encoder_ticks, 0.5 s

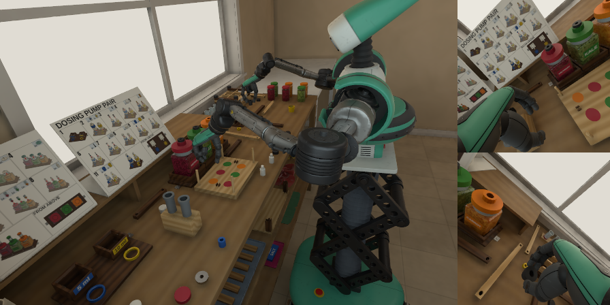R joints 53 57 -34 110 52 -86 36, 529 -275 212, 0 -1 -100, 100 -1 0, 23, tips 15 26 125, 24 63 125, 6 64 126, -10 43 56, -22 42 51. L joints 114 84 -105 122 71 -65 42, 465 316 206, -1 0 -100, -100 1 1, 38, tips 15 -20 125, 24 -73 125, 7 -73 126, -10 -40 66, -21 -39 60. Torso joints 307. Base. Camera 35 1008 670, 40 -78 -48, -91 -40 -10
2648,2693,1665,3304,2643,1065,2452,23,15,26,125,24,63,125,6,64,126,-10,43,56,-22,42,51,3346,3008,851,3439,2855,1312,2528,38,15,-20,125,24,-73,125,7,-73,126,-10,-40,66,-21,-39,60,307,0,0,2048

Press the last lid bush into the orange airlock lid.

2806,2425,1545,3087,2506,1027,2464,8,16,38,122,23,58,124,6,57,124,-10,43,56,-22,42,51,3346,3009,851,3439,2856,1313,2527,38,15,-20,125,24,-74,126,7,-73,125,-10,-40,66,-21,-39,60,307,0,0,2048
